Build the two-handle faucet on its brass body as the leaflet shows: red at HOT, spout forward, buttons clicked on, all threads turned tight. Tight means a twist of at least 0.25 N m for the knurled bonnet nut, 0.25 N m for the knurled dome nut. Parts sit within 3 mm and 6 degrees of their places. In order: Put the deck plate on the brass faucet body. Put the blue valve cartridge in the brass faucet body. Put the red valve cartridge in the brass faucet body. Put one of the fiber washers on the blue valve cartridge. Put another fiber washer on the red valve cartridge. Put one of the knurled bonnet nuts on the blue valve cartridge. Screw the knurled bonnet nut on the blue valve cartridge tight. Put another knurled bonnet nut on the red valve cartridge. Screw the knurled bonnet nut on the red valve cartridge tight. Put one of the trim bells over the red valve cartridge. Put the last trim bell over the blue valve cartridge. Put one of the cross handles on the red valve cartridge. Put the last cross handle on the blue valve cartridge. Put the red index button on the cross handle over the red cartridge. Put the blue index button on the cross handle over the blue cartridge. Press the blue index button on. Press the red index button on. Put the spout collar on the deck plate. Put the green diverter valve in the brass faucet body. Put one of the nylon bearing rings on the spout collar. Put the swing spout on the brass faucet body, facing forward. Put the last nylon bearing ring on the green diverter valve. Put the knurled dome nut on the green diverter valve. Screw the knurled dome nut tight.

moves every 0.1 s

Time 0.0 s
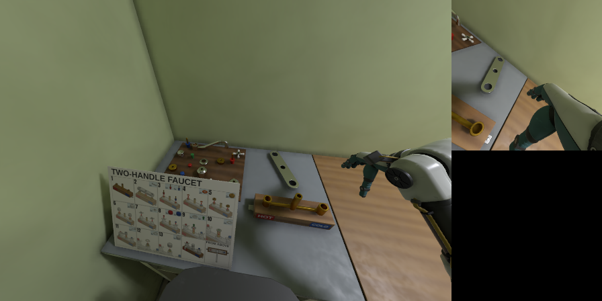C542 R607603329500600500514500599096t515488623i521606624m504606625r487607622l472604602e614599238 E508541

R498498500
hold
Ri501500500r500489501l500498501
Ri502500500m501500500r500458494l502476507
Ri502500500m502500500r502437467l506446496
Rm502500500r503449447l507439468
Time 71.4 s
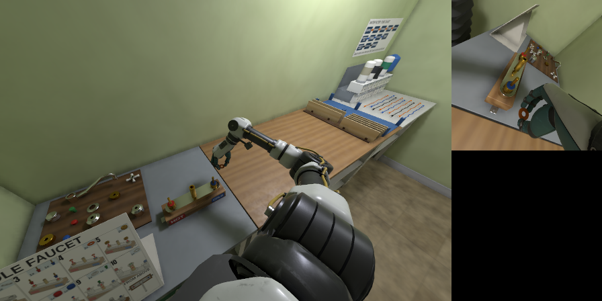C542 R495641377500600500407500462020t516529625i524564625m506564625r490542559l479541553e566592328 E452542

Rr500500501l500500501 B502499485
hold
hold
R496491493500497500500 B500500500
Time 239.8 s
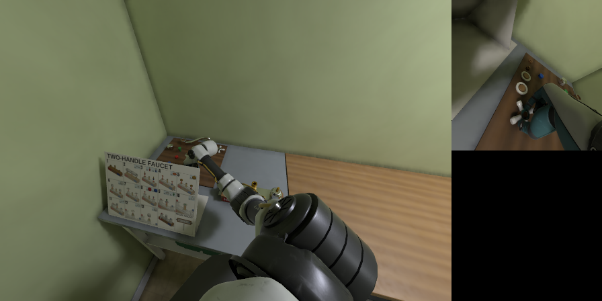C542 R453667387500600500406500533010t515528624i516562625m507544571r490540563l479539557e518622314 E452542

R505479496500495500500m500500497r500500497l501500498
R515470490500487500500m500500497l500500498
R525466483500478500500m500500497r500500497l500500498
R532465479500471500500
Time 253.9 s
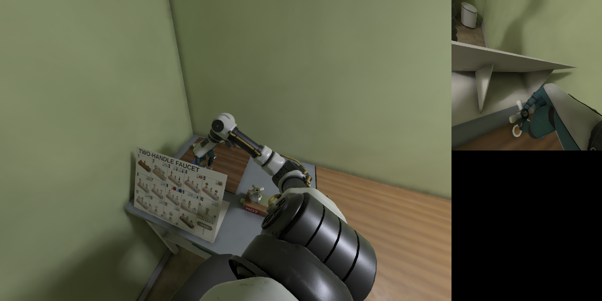C542 R475630366500600500408500461010t515529624i516563625m506545563r490542556l478541551e554602327 E452542

R484498483500487500500t501511497i501491497r500501500l500501500
R493500491t501507499i500495499
R498499496499499500500t501505499i500496499m500500501r500501501l501500501
Rm500500502r500500501
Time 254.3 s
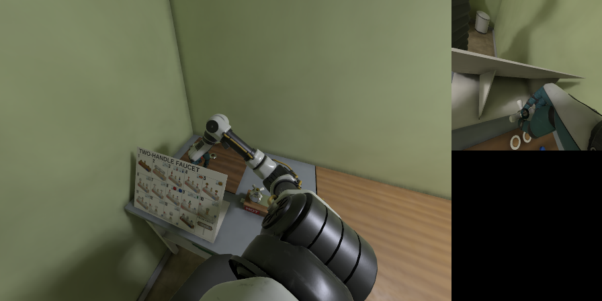C542 R472630363500600500411500454010t515529624i515564625m506545563r490543557l478542551e547607326 E452542

R500498499500500500500i501494499r500499502l501499502
Rm500500502
B500500495
B499501485
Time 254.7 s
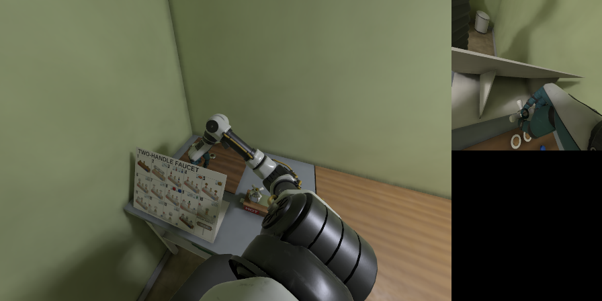C542 R472630363500600500411500454010t515529624i515564626m506544565r490542558l479541553e546607327 E452542

B498502474
B497502465
Rt500504499i500495498m500500501r500500501 B497502456
B496503447
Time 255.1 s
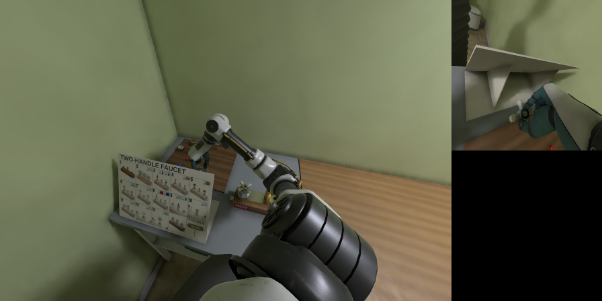C542 R472630363500600500411500454010t515529624i515564625m506544566r490542559l479541553e545607328 E452542

R500499499l500499501 B495504441
Rt500505499i501495499 B495504433
B495504429
B494505425
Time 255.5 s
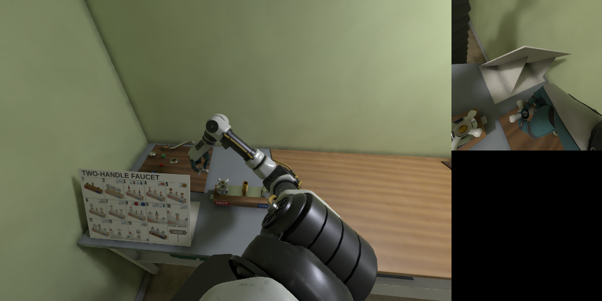C542 R472630363500600500411500454010t515529624i515564625m506544566r490542559l478540554e547607326 E452542

Rl500501499 B494505422
B495505421
B495505423
B494504424
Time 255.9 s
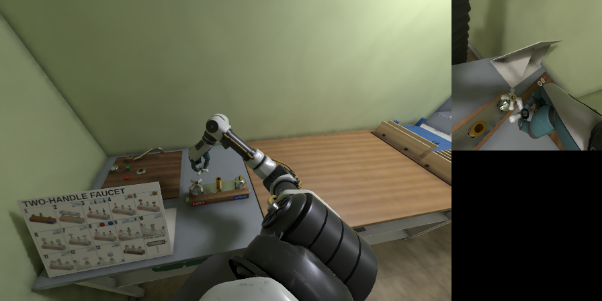C542 R472630363500600500411500454010t515529624i515564625m506544566r490542559l478541553e544607328 E452542

B494504426
B495504432
B495504437
B496503444
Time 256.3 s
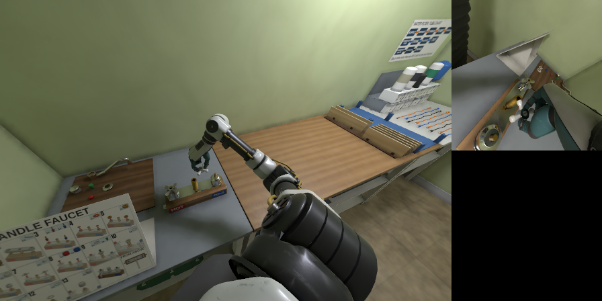C542 R472630363500600500411500454010t515529624i515564625m506544566r490542559l478541553e544607328 E452542

B497503453
B497503461
B498502471
B499501481
